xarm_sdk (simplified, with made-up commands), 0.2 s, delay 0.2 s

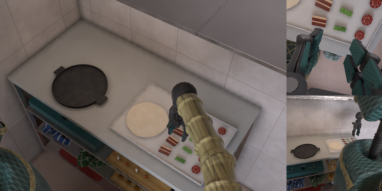R 646 -314 216, -1 0 -100, 0 -100 0, 48. Camera -17 -600 1340, 51 35 -78, 55 -83 -1
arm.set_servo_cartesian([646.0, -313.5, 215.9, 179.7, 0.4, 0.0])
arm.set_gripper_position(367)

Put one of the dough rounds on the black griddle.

arm.set_servo_cartesian([674.7, -221.5, 188.3, 179.9, 0.2, 0.5])
arm.set_gripper_position(169)
